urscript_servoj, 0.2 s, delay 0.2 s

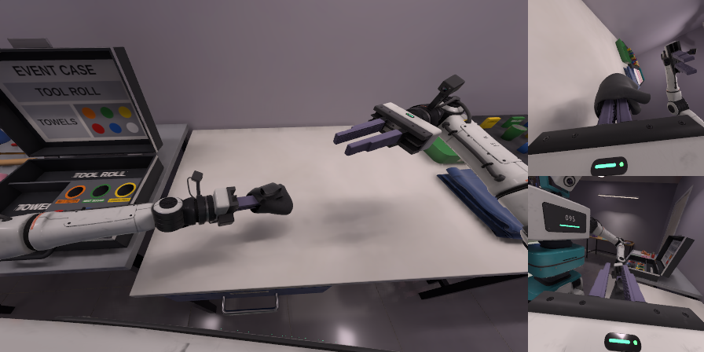R joints 62 40 -49 65 -30 101 -81, 457 -137 1142, -43 90 -6, 90 43 0, 28. L joints 51 56 -87 119 159 1 151, 435 6 953, 41 -88 -26, -16 -35 92, 4. Torso joints 399. Base. Head 5 48. Camera 149 7 1367, 67 6 -74, 9 -100 0
servoj([1.0784, 0.6979, -0.8546, 1.1329, -0.5315, 1.7605, -1.4197]) # right
rq_move(199) # right
servoj([0.8923, 0.9828, -1.5140, 2.0684, 2.7724, 0.0164, 2.6329]) # left
rq_move(247) # left
set_torso([0.399])
set_base([0.000, 0.000, 0.0000])
set_head([0.0863, 0.8365])

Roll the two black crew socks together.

servoj([1.0949, 0.7120, -0.8732, 1.1515, -0.5884, 1.7510, -1.4229]) # right
rq_move(229) # right
servoj([1.0214, 0.9928, -1.6251, 2.0867, 2.6586, 0.0435, 2.5088]) # left
rq_move(254) # left
set_base([0.000, 0.000, 0.0001])
